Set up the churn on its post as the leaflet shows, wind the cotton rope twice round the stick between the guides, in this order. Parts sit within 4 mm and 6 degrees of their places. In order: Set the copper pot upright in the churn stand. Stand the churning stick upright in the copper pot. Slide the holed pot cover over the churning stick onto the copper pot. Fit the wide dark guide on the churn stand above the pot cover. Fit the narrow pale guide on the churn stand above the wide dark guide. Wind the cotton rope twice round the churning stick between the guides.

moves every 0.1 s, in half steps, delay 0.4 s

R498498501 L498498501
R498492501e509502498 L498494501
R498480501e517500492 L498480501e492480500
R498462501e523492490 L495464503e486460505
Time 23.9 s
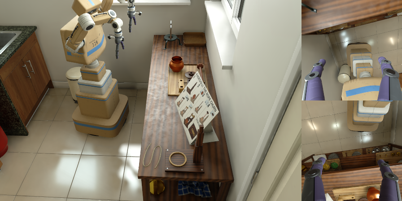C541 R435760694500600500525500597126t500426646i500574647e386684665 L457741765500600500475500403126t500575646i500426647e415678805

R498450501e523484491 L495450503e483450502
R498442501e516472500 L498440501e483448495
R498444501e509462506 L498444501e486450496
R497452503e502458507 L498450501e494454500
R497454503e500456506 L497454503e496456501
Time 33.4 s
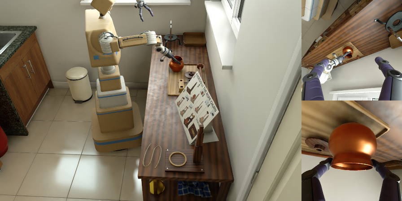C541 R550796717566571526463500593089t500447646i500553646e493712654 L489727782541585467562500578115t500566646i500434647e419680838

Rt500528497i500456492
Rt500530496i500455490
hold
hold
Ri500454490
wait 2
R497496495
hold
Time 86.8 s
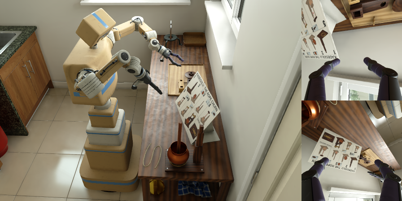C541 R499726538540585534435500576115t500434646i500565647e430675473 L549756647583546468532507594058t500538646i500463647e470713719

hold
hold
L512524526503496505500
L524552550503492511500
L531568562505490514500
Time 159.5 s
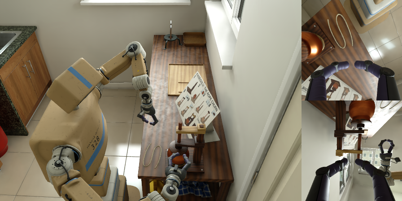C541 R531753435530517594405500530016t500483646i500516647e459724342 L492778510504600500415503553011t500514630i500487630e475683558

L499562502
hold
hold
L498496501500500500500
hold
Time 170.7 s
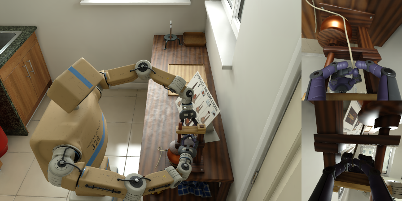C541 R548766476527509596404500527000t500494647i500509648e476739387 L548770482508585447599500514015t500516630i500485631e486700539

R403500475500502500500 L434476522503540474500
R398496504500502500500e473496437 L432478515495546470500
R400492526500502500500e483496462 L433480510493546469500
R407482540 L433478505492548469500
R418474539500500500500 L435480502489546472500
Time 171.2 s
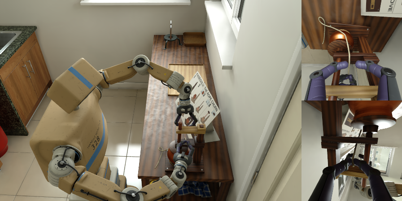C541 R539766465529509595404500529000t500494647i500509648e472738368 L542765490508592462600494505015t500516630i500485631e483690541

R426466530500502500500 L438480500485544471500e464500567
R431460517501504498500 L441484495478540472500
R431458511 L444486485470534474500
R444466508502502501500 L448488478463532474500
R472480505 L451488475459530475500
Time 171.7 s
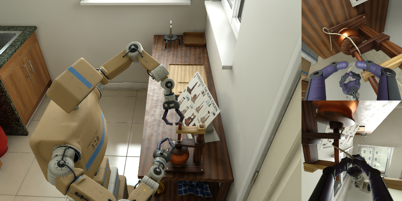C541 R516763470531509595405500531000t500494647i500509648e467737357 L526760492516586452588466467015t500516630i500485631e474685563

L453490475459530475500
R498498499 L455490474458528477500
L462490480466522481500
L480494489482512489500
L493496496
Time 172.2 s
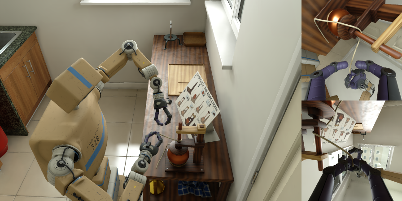C541 R502756473534509594406500534000t500494647i500509648e466736354 L512756488517566427563436457015t500516630i500485631e465693581

hold
hold
hold
hold
L499498498
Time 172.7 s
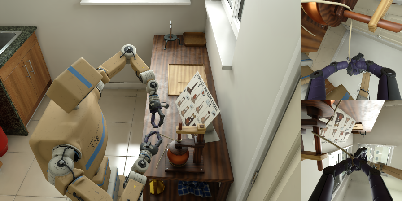C541 R502756473534508594406500534000t500494647i500509648e466737354 L505754483513547413547420464015t500516630i500485631e462703587

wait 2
L498496499
hold
L499500496
L502518478499498502500
L506534460499498504500t500499500i500501500
L506538452t500497499i500504498
L505530456499498502500t500499500i500501500
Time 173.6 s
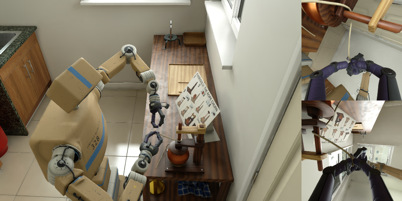C541 R502756473534508594406500534000t500494647i500509648e466737354 L506754483512547413548420464015t500516630i500485631e462703587

L501516473
L499504489
hold
Lt500496500i500505500
hold
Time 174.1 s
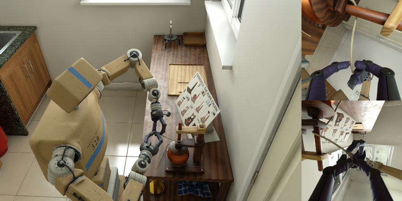C541 R502756473534508594406500534000t500494647i500509648e466737354 L508762474512547412550421465011t500514630i500487630e470706580

Lt500496500i500505500
Lt500496500i500505500
Li500505500
Lt500496500i500505500
Lt500495499i500506499
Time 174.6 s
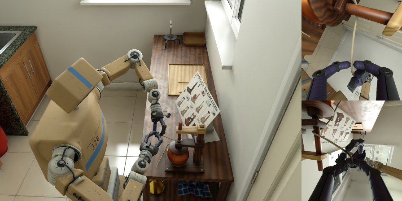C541 R502756473534508594406500534000t500494647i500509648e466737354 L508762474512547412550421465005t500511630i500490631e470707579

Lt500498498i500504497
Lt500496497i500508495
L498498499t500493495i500511493
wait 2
Rt500509495i500485493
R498496499t500501497i500494496
Rt500492499i500504498
Rt500490499i500508499
R498498499t500491500i500509500
Rt500495500i500505500
Ri500502500 Lt500495498i500508496
Rt500497501 Lt500497498i500506497
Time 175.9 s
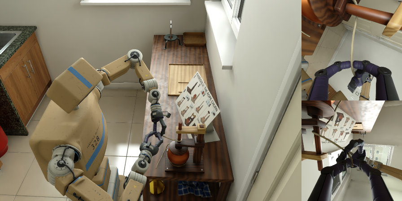C541 R502756473534508594406500534001t500491646i500509646e466736354 L508763474513547412550421465000t500509630i500492631e470707579

Rt500496502
R500498500
R511500482 L504496509509494504500t500496498i500507497e502478492
R530504450 L516494527524486512500t500495498i500508496
R552508435t500496501e487480472 L525492540536478520500t500494497i500509495
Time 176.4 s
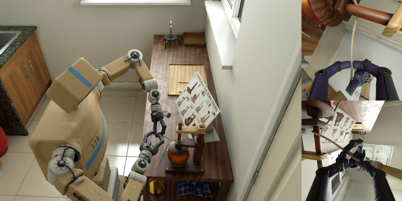C541 R502756473534508594406500534014t500485645i500516646e466737354 L508763474512547412550421465000t500509631i500492631e471707579

R572510446500498500500t500500499 L530492545542474523500t500495498i500508496
R590512465498496499500t500502499 L534492546543472524500t500495497i500509495
R596514481 L535492546541470525500t500494497i500510495
R600512489500498500500 L537492541537468526500t500494496i500510494
R596512496500496500500 L540496529528464528500i500511494
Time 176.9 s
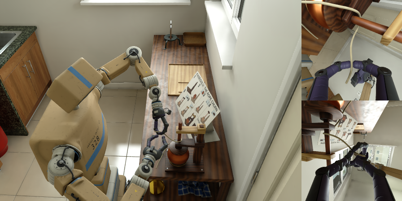C541 R508757466534508594406500534018t500481647i500516646e463735350 L511763479515559421559430460000t500509631i500492632e470699578

R592510512500496500500 L543500517520460528500
R590506534501496498500 L545502510515456529500
R567504538500496500500 L546504506511456530500t500494497i500510495
R533500523 L546504506509456529500t500495497i500509495
R507498506498502499500 L553506503507456529500t500496498i500506497
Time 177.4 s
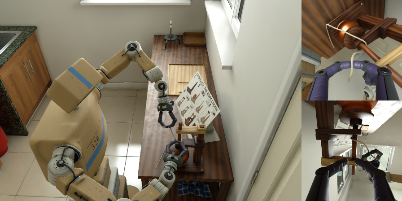C541 R533761461530509595405500530016t500483646i500516646e469735359 L520762490516584448583460461000t500509630i500492631e472686567

L563510496505456528500
R497496497 L569514483498464522500i500507496
L564518469488476513500t500495498i500508496
L548520459480486505500t500495497i500509495
L526516455476494498500t500494497i500510495
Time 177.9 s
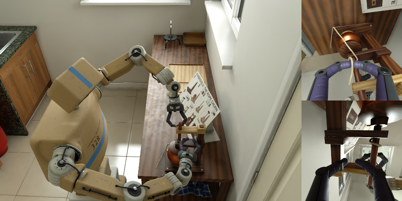C541 R547762467527509596404500527016t500483646i500516646e475737376 L533764492510591461599487494000t500509630i500492631e479687552

L510510463479498494500i500510494
L501504480i500511494
Li500510495
L496496499498500499500t500496498i500507496
Li500506497
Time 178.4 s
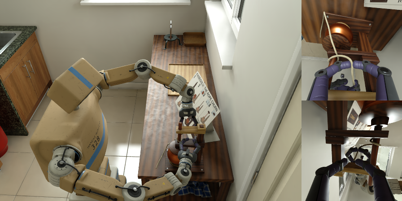C541 R547762466527509596404500527016t500483646i500516646e475737376 L547769484506588452599501514000t500509630i500492631e486698537

hold
hold
hold
hold
L493498502
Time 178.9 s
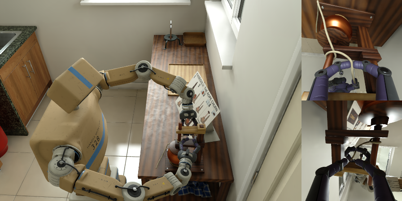C541 R547762466527509596404500527016t500483646i500516646e475737376 L548770481507585448599500514000t500509630i500492631e486700538

hold
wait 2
R496496524
R497496545
R499498551t500503499i500496499
R502498542500500500500t500502500i500498500
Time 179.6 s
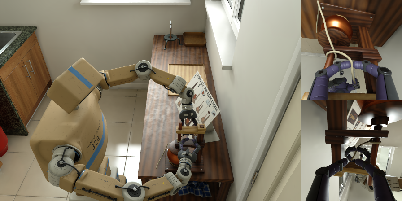C541 R547762467527509596404500527016t500483646i500516646e475737376 L548770482507585447599500514001t500509630i500492632e486700539

R500498525t500502499i500496499
Rt500499501i500501501
Rt500502499i500497499
Rt500503501i500497501
Rt500504501
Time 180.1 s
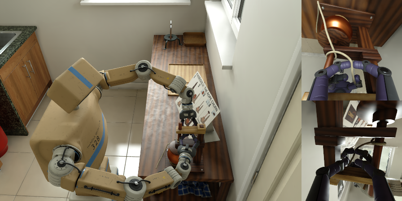C541 R547762475527509596404500527012t500485645i500514646e476737383 L548770482507585448599500514001t500509630i500492632e486700539

Rt500503501i500497501
Rt500505500i500495500
Rt500506500i500495500
Rt500506500i500495500
Rt500507499i500493499
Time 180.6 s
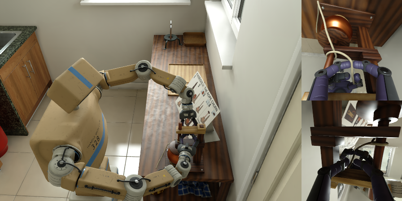C541 R547763477527509596404500527007t500488646i500511646e476738384 L548770482507585447599500514001t500509630i500492632e486700539

Rt500507499i500492499
Rt500505498i500493497
Rt500510495i500487494
Rt500514493i500482491
Ri500481491
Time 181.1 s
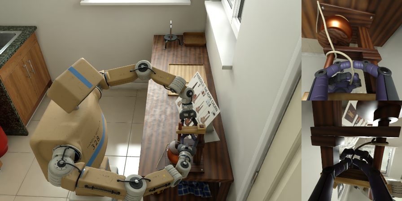C541 R547763477527509596404500527000t500493648i500509649e476738384 L548770482507585447599500514001t500509630i500492632e486700539

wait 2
Rt500510495i500484492
Rt500503497i500492495
Rt500494499i500502498
Rt500491499i500506499
Rt500492499i500507499
Rt500496500i500505500
Ri500502500
hold
R498496501
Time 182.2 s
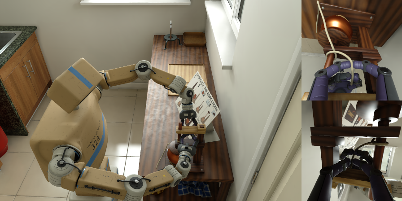C541 R547763477527509596404500527004t500489646i500510646e476738384 L548770482507585447599500514001t500509630i500492632e486700539

R498498506
R498498508t500505500i500496500
hold
Rt500505500i500495500
R496496499t500505500i500495500
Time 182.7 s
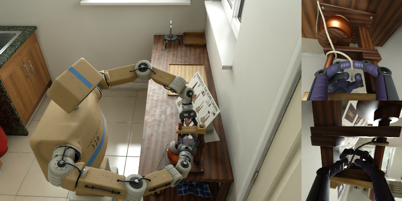C541 R547763477527509596404500527013t500485646i500514646e476738385 L548770482507585448599500514001t500509630i500492632e486700539

Rt500505500i500495500
Rt500505500i500495500
Rt500506499i500494499
Rt500507499i500492499
Rt500505498i500493497
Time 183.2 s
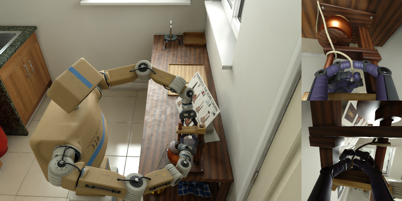C541 R548763478527509596404500527002t500491646i500510647e476738386 L548770482507585447599500514001t500509630i500492632e486700539

Rt500509496i500487494
Rt500513493i500481491
Rt500513494
Ri500482492
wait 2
Lt500497498i500505497
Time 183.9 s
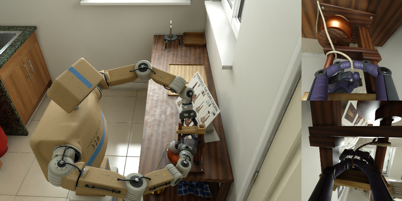C541 R548763478527509596404500527000t500494647i500508648e476738386 L548770482507585447599500514001t500509630i500492632e486700539

L496498499t500501499i500500498
Lt500505500i500495499
Lt500506500i500493499
Li500493500
Li500496500
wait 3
L494498498
R489500479 L490490516512502501500
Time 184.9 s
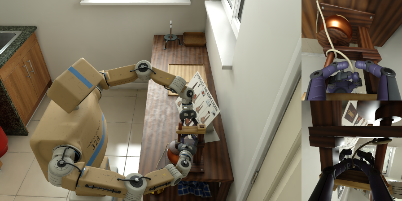C541 R548763478527509596404500527000t500494647i500508648e476738386 L548770482507585447599500514014t500515630i500485630e486700538

R478510441 L482472547532504502500
R457514421 L467460554535512493500
R431514432500502500500e473500404 L447466536520526480500
R410508464500504500500e469496411 L434474522503540474500
R396502496e471498430 L431476513495546472500e467468587
R397492523502502501500e478502457 L433480510493546471500e466476576
R405484539 L434480506491546471500
